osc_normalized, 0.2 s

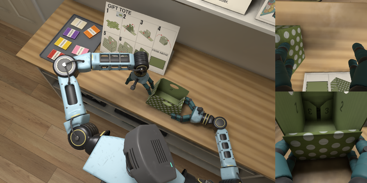R 456 -49 832, 3 99 -16, 100 -4 -1, 108, tips 18 -58 132, 19 66 130, -19 62 131, -19 -56 132. L 445 177 918, 0 0 -100, -1 100 0, 112, tips 19 66 131, 19 -66 131, -19 -64 131, -19 66 131. Base. Camera -18 -29 1929, 38 18 -91, 45 -89 1

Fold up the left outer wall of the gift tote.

[0.000, 0.000, 0.000, 0.000, 0.000, 0.000, -0.67, -0.001, -0.063, -0.013, 0.000, 0.128, -0.019, 0.000, 0.119, -0.013, 0.000, -0.110, -0.005, -0.004, 0.028, -0.012, 0.000, 0.000, 0.000, -0.99, 0.000, 0.000, 0.000, 0.000, 0.000, 0.000, 0.000, 0.000, 0.000, 0.000, 0.000, 0.000, 0.000, 0.000, 0.000]
